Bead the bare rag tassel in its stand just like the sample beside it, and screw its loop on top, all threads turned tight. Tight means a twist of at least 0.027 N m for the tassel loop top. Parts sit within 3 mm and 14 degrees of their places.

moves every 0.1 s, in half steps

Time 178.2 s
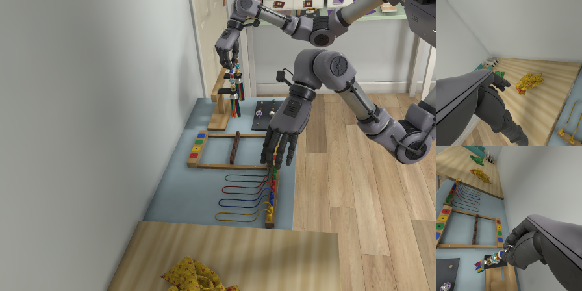C535 R494663618501600500426501433004t515537624i521557626m505556625r488543556l472540551e584642621 L522650455491600499561506579096t515512623i526395624m505394625r484394622l460398603e602657461

R499502496500608502500
R498502498500606500500
R500502498500608500500
R498502498500608500500
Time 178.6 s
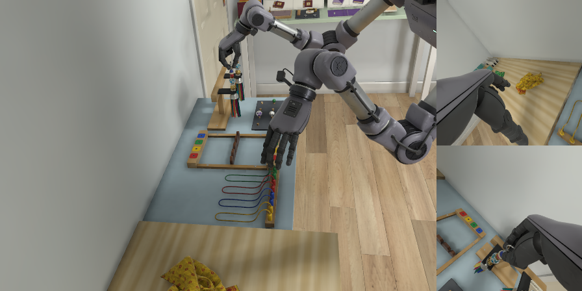C535 R494663618500600499400500496004t515537624i521557626m505556625r488543556l472540550e589652609 L522650455491600499561506579096t515512623i526395624m505394625r484394622l460398603e602657461

R498502498502606500500
R498502498502610498500
R498502498502608498500
R498502498502610498500
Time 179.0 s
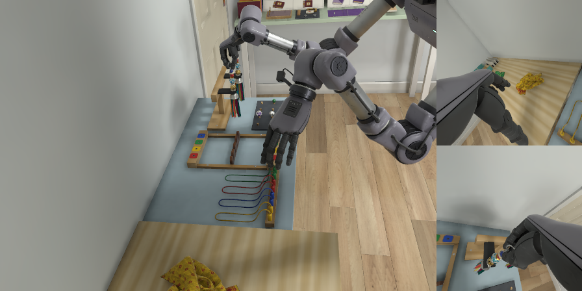C535 R493663618500600498433501574004t515537624i521557626m505556625r488543556l472540550e583650592 L522650455491600499561507579096t515512623i526395624m505394625r484394622l460398603e602657461

R498502498502610498500
R500502498502610498500
R500502500502604498500
R500502500502586498500
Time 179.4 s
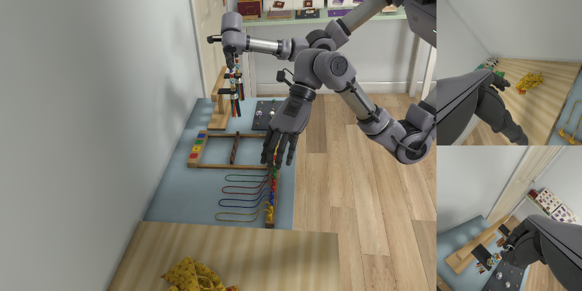C535 R493663618499600499505501600004t515537624i521557626m505555625r488543556l472540550e570636584 L522650455491600499561507579096t515512623i526395624m505394625r484394622l460398603e602657461

R502502500502564498500
R502502500500536498500
hold
hold
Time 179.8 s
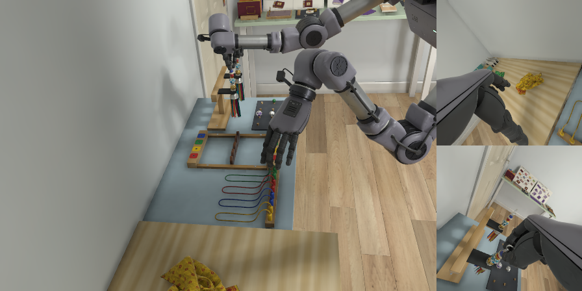C535 R493663618500600500535500594004t515537624i521557626m505555625r488543556l472540550e564626584 L522650455491600499561507579096t515512623i526395624m505394625r484394622l460398603e602657461

R502502500
hold
hold
R500502500500498500500t502511497i499493498m500495498
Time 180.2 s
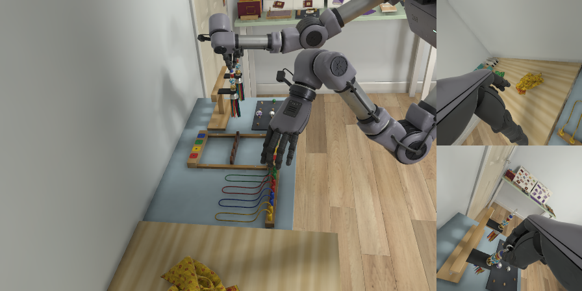C535 R493663618500600500534500594004t515537624i521557626m505555625r488543556l472540550e564626584 L522650455491600499561507579096t515512623i526395624m505394625r484394622l460398603e602657461

Rt501504499i500498499m500498499
R498502502500498500500t500499500i500501500m500501500
R498500502500496500500
R499500504500494500500i500501500m500501500
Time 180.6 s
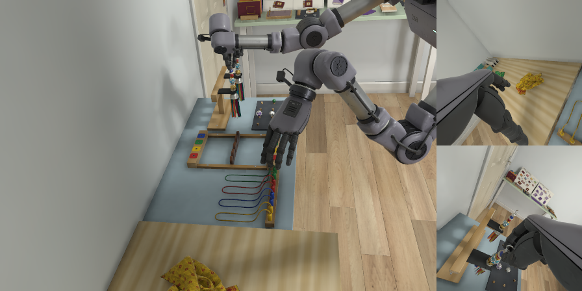C535 R493663618500600500532500595008t515535625i521558626m505557625r488543556l472540550e564627584 L522650455491600499561507579096t515512623i526395624m505394625r484394622l460398603e602657461

R501500504500490500500t500500499i500501500m500501500
R500500502500474500500t500497500i500503500m500503500
R500500500500454502500t500494500i501507500m500507500r500499503l500499502
R500502498500426502500i500505500r500499505l501498505
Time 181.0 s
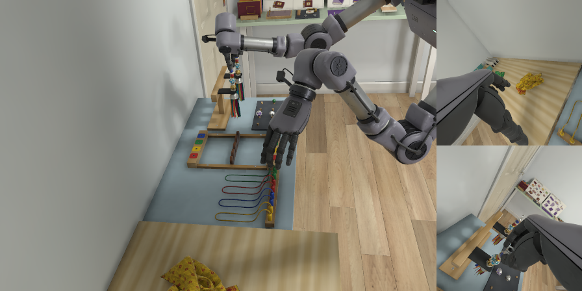C535 R493663619500600500514500599014t515532624i522561626m505560625r488542556l472540551e568633585 L522650455491600499561506579096t515512623i526395624m505394625r484394622l460398603e602657461

R500500498500406500500t500498500r500499506l501498506
R500500498500398500500m500501500r500499506l500498505
R500500498500392500500i500499500r500499505l500499504
R502500498500392500500
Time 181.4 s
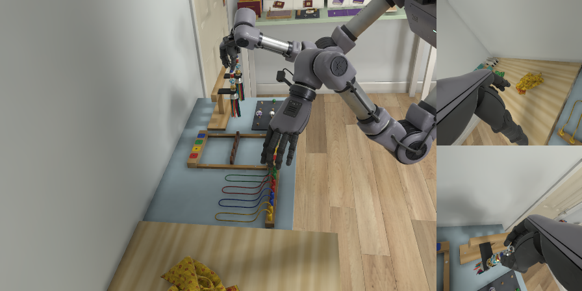C535 R493664618500600500437501578019t515530624i522564626m505564625r489541565l473537558e580648589 L522650455491600499561506579096t515512623i526395624m505394625r484394622l460398603e602657461

R502498500500392502500r500499502
R502498500500394502500l500500501
R502500500500396500500
R502500498498394498500
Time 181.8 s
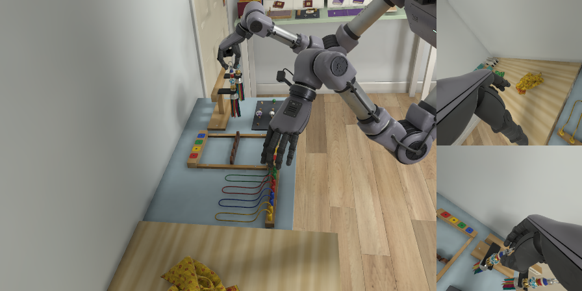C535 R493664618500600501401500511019t515530624i522563626m505564625r489540566l473537559e588653604 L522650455491600499561506579096t515512623i526395624m505394625r484394622l460398603e602657461

R502498500498394498500
R502498502498394500500
R502500502498394500500
R500500502498394498500
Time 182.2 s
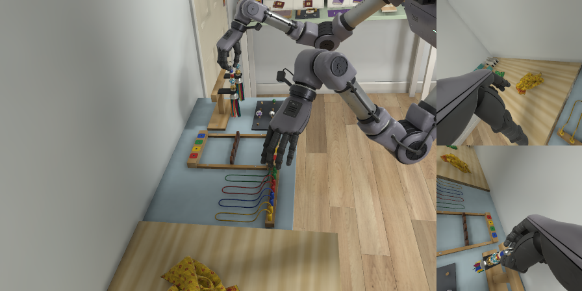C535 R494664618500600502422501437019t515530624i522563626m505564625r489540566l473537560e586645619 L522650455491600499561506579096t515512623i526395624m505394625r484394622l460398603e602657461

R501498504498398498500
R500496502496416499500
R502496502498438500500
R502500500500468500500
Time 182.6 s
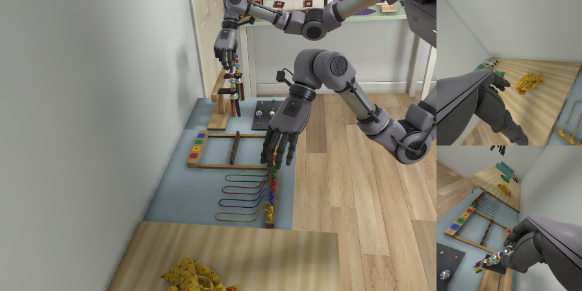C535 R494663618499600500466500406019t515530624i522563626m505564625r489540566l473537560e575632619 L522650455491600499561507579096t515512623i526395624m505394625r484394622l460398603e602657461

R502500500500488500500
R500500500
hold
Rt500502500i500497500m500498500
Rt500505500i499494500m500495500
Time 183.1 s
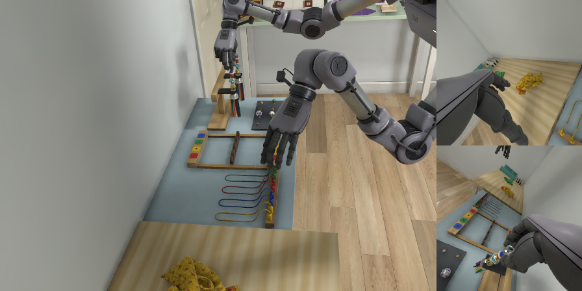C535 R494663618500600500468500405018t515530624i522563626m505564625r489540566l473537560e573630619 L522650455491600499561507579096t515512623i526395624m505394625r484394622l460398603e602657461

Ri499494500m500495500
Rt500505500i499493500m500495500
Rt500504500i499493500m500495500
Rt500499500i500498499m500495500
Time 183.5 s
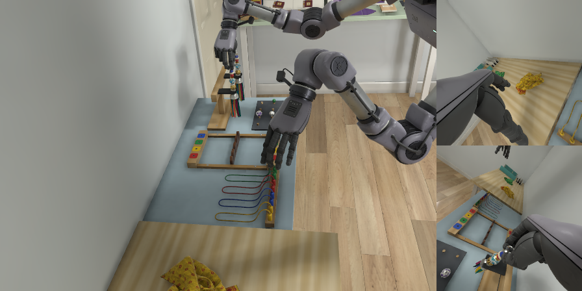C535 R494663618500600500468500405007t515534625i521556627m505557626r489540566l473537560e573630619 L522650455491600499561507579096t515512623i526395624m505394625r484394622l460398603e602657461

Rt500502499i500496498m500499499
Rt501509497i500494498m500498498r500500499l500500499
Rt502515496i499492498m500497498r500500497l500500497
Rt502517494i499491497m500494497
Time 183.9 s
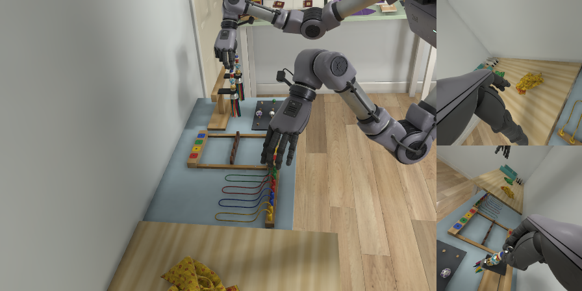C535 R494663618500600500468500405005t515535624i521554626m505556625r489540565l473537558e573630619 L522650455491600499561507579096t515512623i526395624m505394625r484394622l460398603e602657461

Rt502516495r500500497l500500497
Rt502515495m500493497r500500497l500500498
Rl500500498
Rr500500497l500500498
hold
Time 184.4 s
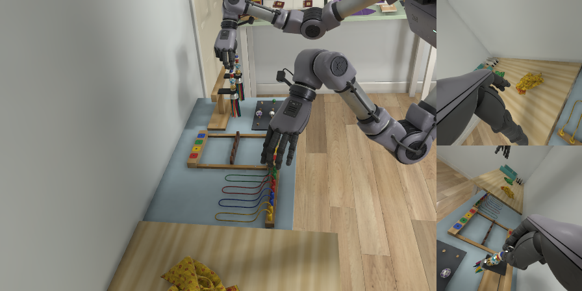C535 R494663618500600500468500405004t515536624i521554626m505556625r489540561l473537555e573631619 L522650455491600499561507579096t515512623i526395624m505394625r484394622l460398603e602657461

Rr500501497l500501498
hold
hold
R500500500500506500500r500501499l500501499
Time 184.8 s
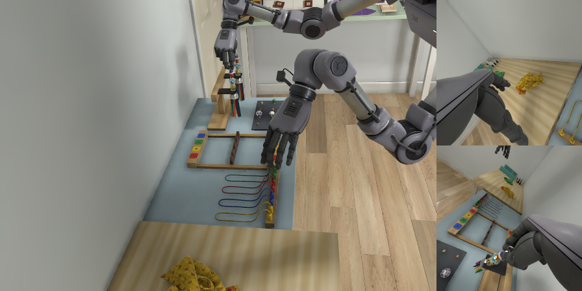C535 R494663618500600500468500405004t515536624i521554626m505556625r488541557l473538553e573630619 L522650455491600499561507579096t515512623i526395624m505394625r484394622l460398603e602657461

R500502498500514500500
R500502500500526500500
R500502500500540500500r500501499l500501499
R500502498500568498500
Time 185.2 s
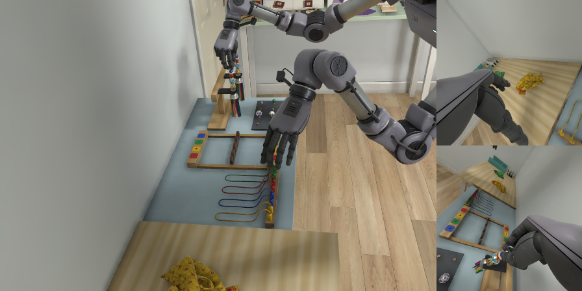C535 R494663618500600500451500413004t515536624i521553626m505556625r488542557l472539552e578636620 L522650455491600499561506579096t515512623i526395624m505394625r484394622l460398603e602657461

R499502496500592498500
R497504496500606500500
R497502496500612502500
R498502498500610502500
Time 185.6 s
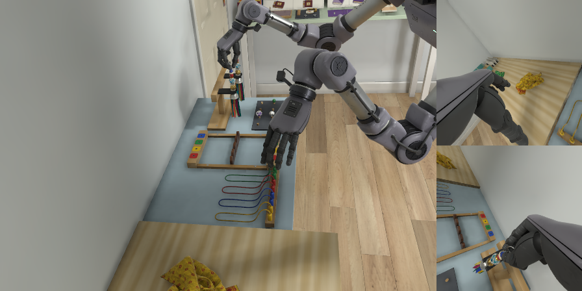C535 R493663617500600500405500468004t515536624i521553626m505556625r488542556l472540551e588648616 L522650455491600499561506579096t515512623i526395624m505394625r484394622l460398603e602657461

R496502499500612500500
R496502501500610500500
R496502501502610500500
R498502500502610498500
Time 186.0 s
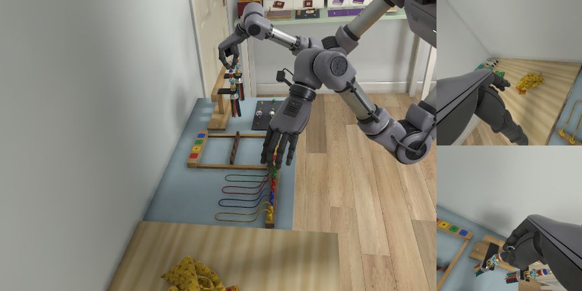C535 R492663618499600499411500546004t515536624i521553626m505556625r488542556l472540551e586652599 L522650455491600499561507579096t515512623i526395624m505394625r484394622l460398603e602657461

R496502501502612498500
R496502501502612498500
R498502500502610498500
R500502502502610498500
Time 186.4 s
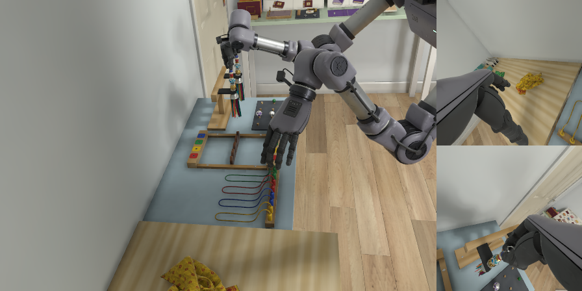C535 R492663618499600499472501596004t515536624i521553626m505556625r488542556l472540551e575643586 L522650455491600499561507579096t515512623i526395624m505394625r484394622l460398603e602657461

R500502502502606498500
R500502502502590498500
R502502502502564498500
R504502501500536500500
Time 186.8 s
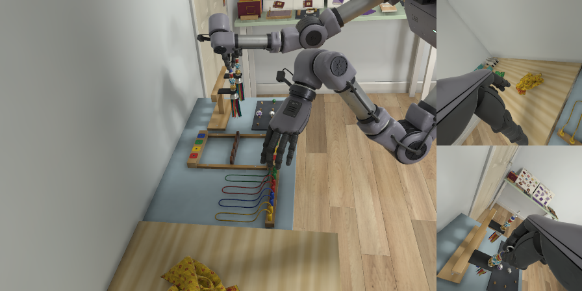C535 R492663619500600500531500595004t515536624i521553626m505556625r488542556l472540551e563624584 L522650455491600499561507579096t515512623i526395624m505394625r484394622l460398603e602657461

R502502500500512500500
hold
hold
hold
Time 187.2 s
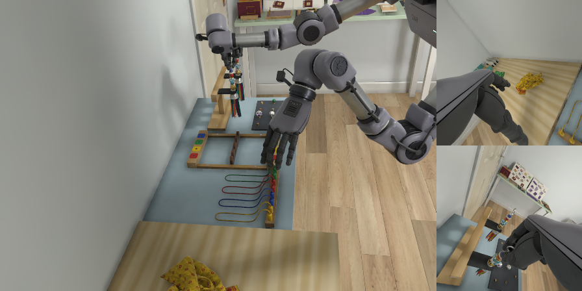C535 R492663619500600500541500591004t515536624i521553626m505556625r488542556l472540551e562622584 L522650455491600499561507579096t515512623i526395624m505394625r484394622l460398603e602657461

hold
R500502500500498500500t501510497i500495498m500495498
R500502500500496500500t500503499i500498499m500499499
R502502500t500499500i500501500m500501500
R504500499500496500500
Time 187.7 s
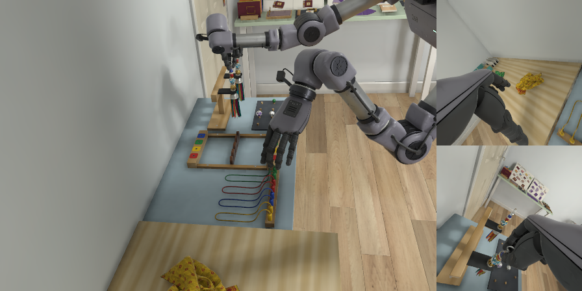C535 R492663619500600500540500592007t514534624i521555626m505557625r488542556l472540551e563623584 L522650455491600499561507579096t515512623i526395624m505394625r484394622l460398603e602657461

R504500499500494500500i500501500m500501500
R502500500500488500500t500499500i500501500m500501500
R500500500500472500500t500497500i500503500m500504500
R500500500500452500500t500494500i501508499m500507500r500499503l500499503
